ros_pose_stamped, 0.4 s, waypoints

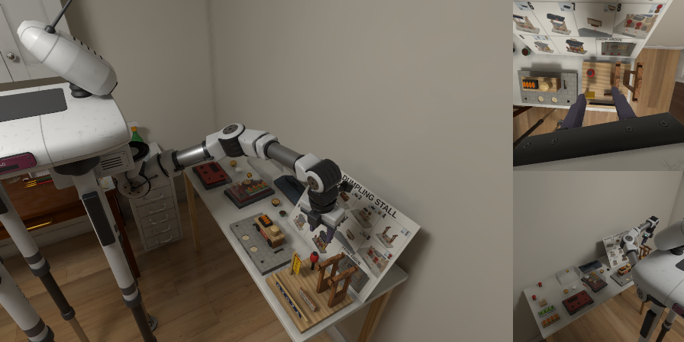R 638 -482 243, 19 5 -98, 23 -97 -1, 46. Base. Camera 156 -895 862, 44 70 -56, 85 -53 1
pose: {position: {x: 0.6381, y: -0.4824, z: 0.2428}, orientation: {x: -0.988, y: -0.115, z: -0.099, w: 0.016}}
gripper: {position: 0.0463}
base: {forward: 0.0000, left: 0.0000, turn_left: 0.000}

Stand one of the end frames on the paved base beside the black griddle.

pose: {position: {x: 0.6436, y: -0.5243, z: 0.1962}, orientation: {x: -0.993, y: 0.015, z: -0.120, w: 0.001}}
base: {forward: 0.0000, left: 0.0001, turn_left: 0.000}
